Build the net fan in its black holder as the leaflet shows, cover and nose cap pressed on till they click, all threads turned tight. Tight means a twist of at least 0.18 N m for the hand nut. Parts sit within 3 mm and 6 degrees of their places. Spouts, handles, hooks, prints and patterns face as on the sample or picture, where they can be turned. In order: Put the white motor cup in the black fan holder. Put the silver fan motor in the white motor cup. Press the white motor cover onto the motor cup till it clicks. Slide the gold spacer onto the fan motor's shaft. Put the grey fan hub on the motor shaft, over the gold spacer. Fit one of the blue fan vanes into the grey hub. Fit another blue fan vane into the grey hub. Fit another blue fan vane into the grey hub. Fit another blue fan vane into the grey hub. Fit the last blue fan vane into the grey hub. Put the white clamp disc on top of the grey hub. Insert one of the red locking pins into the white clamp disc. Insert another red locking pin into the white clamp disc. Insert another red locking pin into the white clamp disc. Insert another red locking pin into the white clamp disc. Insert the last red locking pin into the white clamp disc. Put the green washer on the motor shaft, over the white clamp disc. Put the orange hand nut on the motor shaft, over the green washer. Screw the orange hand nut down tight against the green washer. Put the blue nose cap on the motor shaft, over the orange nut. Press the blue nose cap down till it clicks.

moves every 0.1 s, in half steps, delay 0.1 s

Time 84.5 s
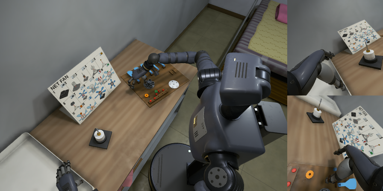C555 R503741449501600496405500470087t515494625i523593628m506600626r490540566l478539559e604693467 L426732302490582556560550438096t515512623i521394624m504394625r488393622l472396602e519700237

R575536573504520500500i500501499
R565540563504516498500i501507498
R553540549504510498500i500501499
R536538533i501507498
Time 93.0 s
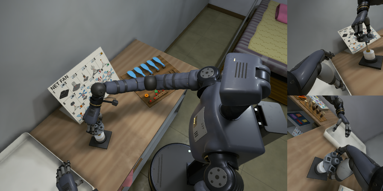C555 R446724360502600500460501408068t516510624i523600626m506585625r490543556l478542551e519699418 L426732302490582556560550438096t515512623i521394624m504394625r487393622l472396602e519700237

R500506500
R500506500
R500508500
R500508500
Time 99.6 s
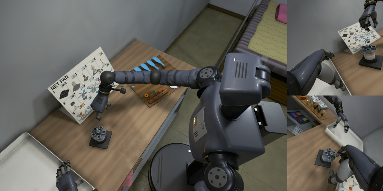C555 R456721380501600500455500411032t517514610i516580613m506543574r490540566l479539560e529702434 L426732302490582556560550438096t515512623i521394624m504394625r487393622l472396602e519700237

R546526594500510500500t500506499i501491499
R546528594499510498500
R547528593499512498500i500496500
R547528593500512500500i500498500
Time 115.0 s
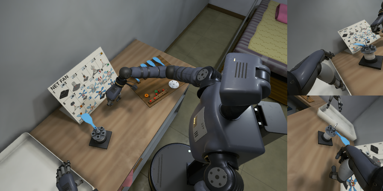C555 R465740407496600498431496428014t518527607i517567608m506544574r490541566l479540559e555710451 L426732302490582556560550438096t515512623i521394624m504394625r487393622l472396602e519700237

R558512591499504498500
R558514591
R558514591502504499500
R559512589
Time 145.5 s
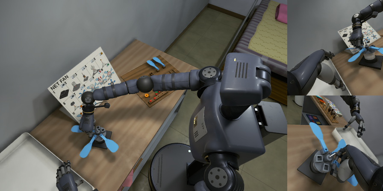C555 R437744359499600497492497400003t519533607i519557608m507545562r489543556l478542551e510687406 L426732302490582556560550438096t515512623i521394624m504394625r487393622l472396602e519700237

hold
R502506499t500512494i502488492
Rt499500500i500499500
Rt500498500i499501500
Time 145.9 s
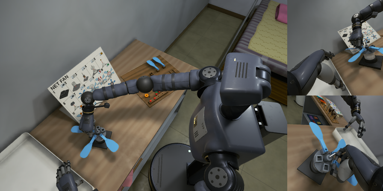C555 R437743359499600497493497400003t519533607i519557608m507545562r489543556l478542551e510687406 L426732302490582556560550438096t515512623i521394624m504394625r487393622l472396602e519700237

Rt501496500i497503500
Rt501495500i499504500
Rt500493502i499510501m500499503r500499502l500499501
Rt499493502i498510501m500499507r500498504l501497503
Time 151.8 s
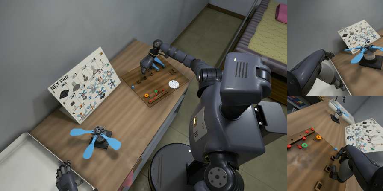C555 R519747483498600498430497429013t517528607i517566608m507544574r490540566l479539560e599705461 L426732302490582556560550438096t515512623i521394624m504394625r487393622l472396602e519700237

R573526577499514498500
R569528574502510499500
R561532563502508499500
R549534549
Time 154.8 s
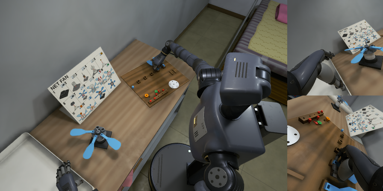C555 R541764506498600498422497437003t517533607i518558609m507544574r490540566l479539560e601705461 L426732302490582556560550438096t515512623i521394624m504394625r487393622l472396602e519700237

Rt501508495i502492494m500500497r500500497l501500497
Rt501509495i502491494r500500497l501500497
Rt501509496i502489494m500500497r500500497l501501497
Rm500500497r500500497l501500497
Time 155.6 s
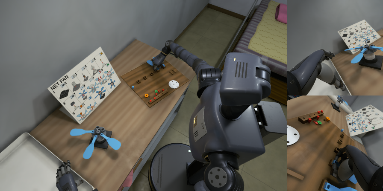C555 R541764506498600499422498437002t518534606i519558608m507544568r490540560l479539554e601705461 L426732302490582556560550438096t515512623i521394624m504394625r487393622l472396602e519700237

R502466499
R494450492500502500500m500500497r500501498
R479446477m500501498l500501499
R457450457499502498500
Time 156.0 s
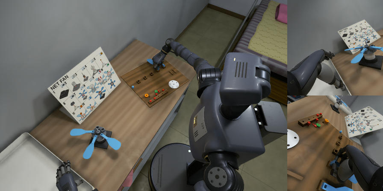C555 R540758505498600499422498437002t518534606i519558608m507544564r490541557l478540552e604704462 L426732302490582556560550437096t515512623i521394624m504394625r487393622l472396602e519700237

R438458440501504497500r499501499l500501499
R430468429501506497500
R428476425500506496500e492508498
R427478423498506496500e485506501
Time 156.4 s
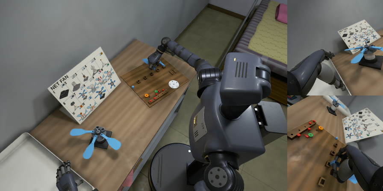C555 R529749494500600499420500440003t518534606i519558608m507545563r490542556l478542551e605705460 L426732302490582556560550437096t515512623i521394624m504394625r487393622l472396602e519700237

R426482422499506498500e478506501
R428484421501508497500
R427484419501508497500
R429486418498508496500
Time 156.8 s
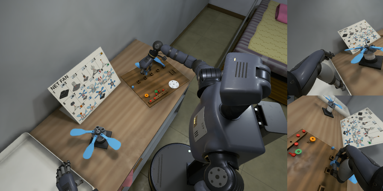C555 R515746479503600499418502443003t518534606i519558608m507545563r489542556l478542551e600706461 L426732302490582556560550437096t515512623i521394624m504394625r487393622l472396602e519700237

R431486417498506496500
R433486418499506498500
R434486415501508497500
R436486414501508497500
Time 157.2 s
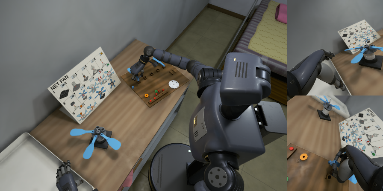C555 R499742459506600499415505448003t518534606i519558608m507545563r489542556l478542551e591707461 L426732302490582556560550437096t515512623i521394624m504394625r487393622l472396602e519700237

R438484413499506498500
R438486413498506496500
R438486410498508496500e424524468
R440486410498508496500e423524462
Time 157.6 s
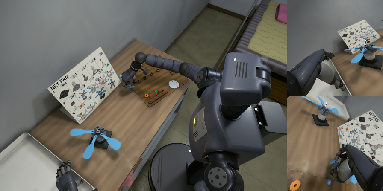C555 R485739441509600499413507452003t518534606i519558608m507545563r489542556l478542551e577710458 L426732302490582556560550437096t515512623i521394624m504394625r488393622l472396602e519700237

R442486409500506496500e424518459
R443484410501506497500e425512456
R445484409499508498500
R446486408498508496500
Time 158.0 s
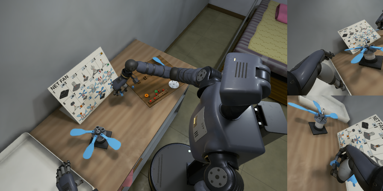C555 R473736422512599498410510457003t518534606i519558608m507545563r489542556l478542551e560714449 L426732302490582556560550437096t515512623i521394624m504394625r487393622l472396602e519700237

R445486407500506496500
R445486407501506497500
R445484407499508498500
R448486408498508496500
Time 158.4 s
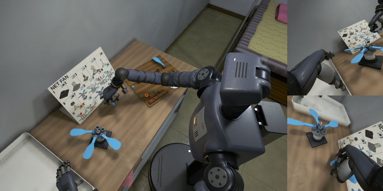C555 R461734402515599497409513461003t518534606i519558608m507545563r489542556l478542551e544715437 L426732302490582556560550438096t515512623i521394624m504394625r487393622l472396602e519700237

R450486407500506496500
R448490408501506497500
R449494409499506498500
R456504417
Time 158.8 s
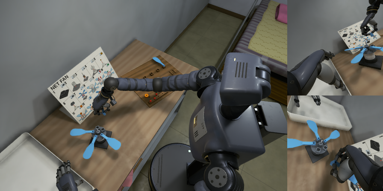C555 R450731382518598496407515466003t518534606i519558608m507545563r489542556l478542551e530711423 L426732302490582556560550437096t515512623i521394624m504394625r488393622l472396602e519700237

R463514431
R475524452
R488530477
R496526493500502500500
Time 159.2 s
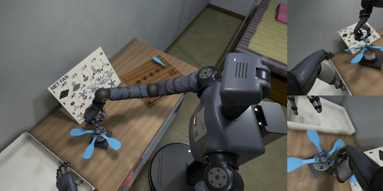C555 R443733368519598495407516467003t518534606i519558608m507545563r489542556l478542551e523708411 L426732302490582556560550438096t515512623i521394624m504394625r488393622l472396602e519700237

R500514500
hold
hold
hold
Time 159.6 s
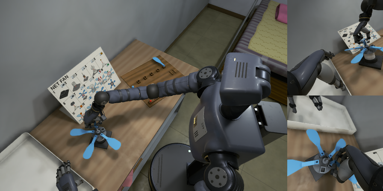C555 R441737366519598495407516468003t518534606i519558608m507545563r489542556l478542551e523709410 L426732302490582556560550438096t515512623i521394624m504394625r487393622l472396602e519700237

hold
R505504502506502506500
R510508502511504512500
R507510501
R502506499504500503500
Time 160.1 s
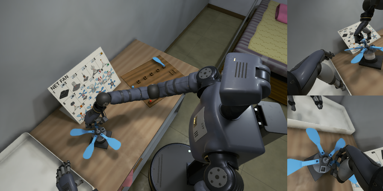C555 R442738366514599498406513470003t518534606i519558608m507545563r489542556l478542551e525711411 L426732302490582556560550438096t515512623i521394624m504394625r487393622l472396602e519700237

R498504501
R498502501501500502500
R498500501501500506500
R500500500506500511500
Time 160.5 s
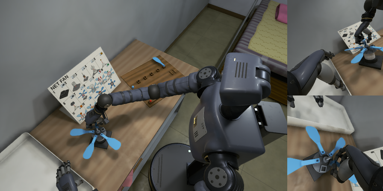C555 R442739367513599500405512470003t518534606i519558608m507545563r489542556l478542551e526711411 L426732302490582556560550438096t515512623i521394624m504394625r487393622l472396602e519700237

R504502500508500516500
R506504499510500519500t501508497i502488493r500501500
R505504497510498519500
R505504497508498514500
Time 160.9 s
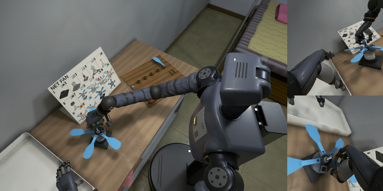C555 R442739367504600504405505471003t518534606i519558608m507545563r489542556l478542551e528714413 L426732302490582556560550438096t515512623i521394624m504394625r488393622l472396602e519700237

R505506497
R505510497501500502500
hold
hold
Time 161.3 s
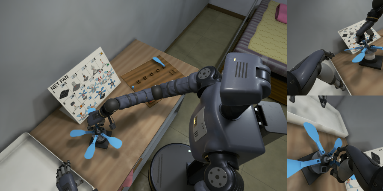C555 R442740366495599509405498470002t518534606i523557608m507545563r490543556l478542551e530716413 L426732302490582556560550438096t515512623i521394624m504394625r488393622l472396602e519700237

hold
R503512501497502499500t502515492i499484489l501500501
R503520501496504500500t503521488i500480484
R504524503495504503500t504521487i502479483
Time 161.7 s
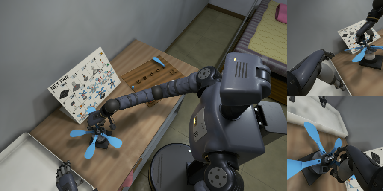C555 R442740366494599508404497471002t517534606i522557608m507545563r490543556l478542551e531716413 L426732302490582556560550438096t515512623i521394624m504394625r487393622l472396602e519700237

R503526505495504503500t505522487i504478484
R503528505495504503500i504479486
R503532505496504500500i504480488l500500499
R502534504t503522486
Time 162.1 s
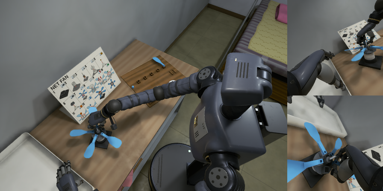C555 R443741366491600504404493474002t517534606i519556606m507545563r490543556l478542551e533719414 L427732302489582556560550438096t515512623i521394624m504394625r487393622l472396602e519700237

R502532504
R501526502
R502520504
hold
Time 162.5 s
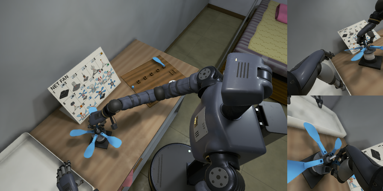C555 R443742366490599503404491475001t517534606i519556605m507545563r490543556l478542551e534719414 L427732302489582556560550438096t515512623i521394624m504394625r487393622l472396602e519700237

R502520504
hold
hold
R501524502
R501530502
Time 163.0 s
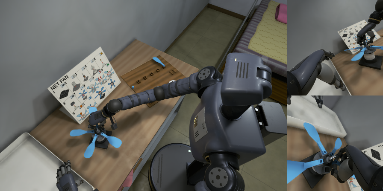C555 R443741366491600503404492475001t517534606i519556605m507545563r490543556l478542551e534719414 L427732302490582556560550438096t515512623i521394624m504394625r487393622l472396602e519700237

R502534504
R502538504
hold
hold
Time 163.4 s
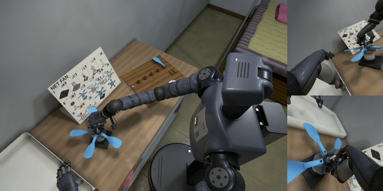C555 R443742366490599502404491475001t516535606i519556605m507545563r490543556l478542551e534719414 L427731302489582556560550438096t515512623i521394624m504394625r488393622l472396602e519700237

R502528504
R502520504
R500518504
hold
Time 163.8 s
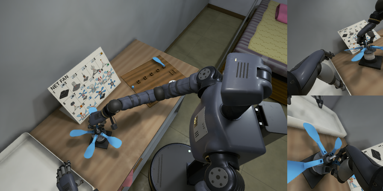C555 R443742366491600502404492475001t516534606i519556605m507545563r490543556l478542551e534719414 L427732302490582556560550438096t515512623i521394624m504394625r487393622l472396602e519700237

hold
R502526504
R500532504
R502538504
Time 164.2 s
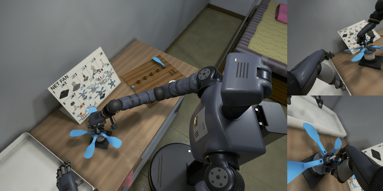C555 R443742366490599502404491475001t516534606i519556605m507545563r490543556l478542551e534719414 L427732302489582556560550438096t515512623i521394624m504394625r487393622l472396602e519700237

R502542504
hold
hold
R503530505
R503518505
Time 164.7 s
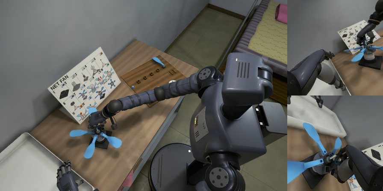C555 R443742366490599502404491475001t516535606i519556604m507545563r490543556l478542551e534719414 L427731302489582556560550438096t515512623i521394624m504394625r487393622l472396602e519700237

R500516504
hold
hold
R502510504t503517490i503485493
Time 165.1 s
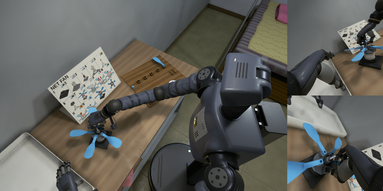C555 R443742366491600502404492475001t516534606i519556605m507545563r490543556l478542551e534719414 L427732302490582556560550438096t515512623i521394624m504394625r487393622l472396602e519700237

R500502504t501506497i501494498
R500502504t500499500i501500500
Rt500498500i500501500
Rt500496500i500502499
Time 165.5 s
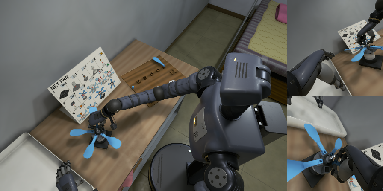C555 R443741366492600503403492475002t516534607i519557606m507545563r490543556l478542551e534719414 L426732302490582556560550438096t515512623i521394624m504394625r487393622l472396602e519700237

Rt500496500i499503500
Rt500495501i498507502m500499505r500498503l500498504
Rt501498500i498508503m500500506r500499503l500499503
Ri498509504m500500506r500498506l501498505
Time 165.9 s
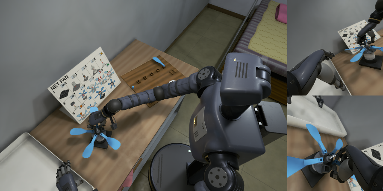C555 R443742366492600503403493475007t516530607i519559604m507545563r490543556l478542551e534719414 L426732302490582556560550438096t515512623i521394624m504394625r487393622l472396602e519700237

Ri498508504m499500506r500499504l501499503
Ri498507504
R498504501i498507504m500500503r500500502l500500502
Rm500500502r500500502
